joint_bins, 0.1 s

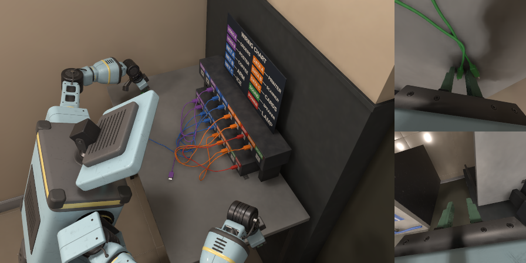R joints 132 66 -90 103 88 -87 38, 534 -384 234, 35 0 -94, 1 100 1, 30. L joints 88 85 -77 73 93 -56 -3, 471 684 15, 34 5 -94, -16 99 0, 26. Torso joints 428. Base. Camera 120 -849 1388, 26 62 -74, 92 -38 1

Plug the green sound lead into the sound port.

128 128 128 128 128 128 128 69 128 128 128 128 128 128 128 0 128 128 128 128
